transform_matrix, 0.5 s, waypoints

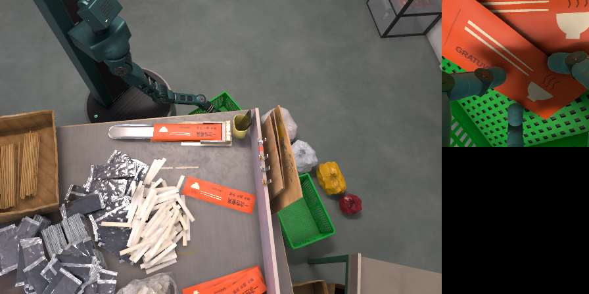R 458 303 46, 33 5 -94, -93 -15 -33, 55, tips 0 -20 147, 40 23 152, -36 21 153. Camera 961 -468 1862, -20 33 -92, 79 61 5
matrix: 0.155 -0.933 0.325 0.458 -0.988 -0.147 0.048 0.303 0.003 -0.329 -0.944 0.046; gripper: 0.055; thumb: 0.000 -0.020 0.147; index: 0.040 0.023 0.152; middle: -0.036 0.021 0.153

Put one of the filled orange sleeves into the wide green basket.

matrix: 0.157 -0.932 0.327 0.461 -0.988 -0.148 0.054 0.302 -0.002 -0.331 -0.944 0.048; gripper: 0.089; thumb: 0.000 -0.056 0.152; index: 0.048 0.028 0.152; middle: -0.048 0.028 0.152
